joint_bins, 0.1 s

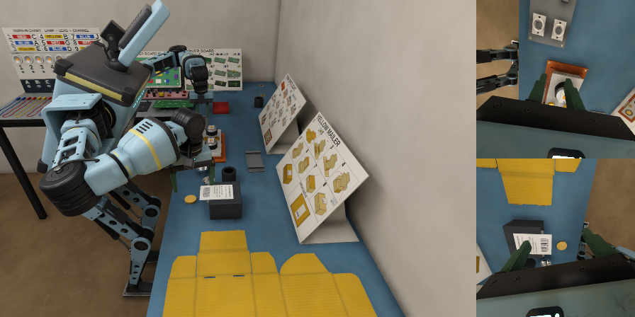R joints 119 79 -78 120 -83 102 -63, 398 -394 168, -1 -1 -100, -96 -27 1, 102. L joints 129 56 -99 129 -85 86 -18, 399 228 118, 2 0 -100, 100 -1 2, 35. Torso joints 401. Base. Camera 485 -1066 700, 6 83 -55, 100 -7 1

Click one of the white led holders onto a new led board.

128 128 128 128 128 128 128 236 122 144 124 137 118 126 121 81 128 128 128 128
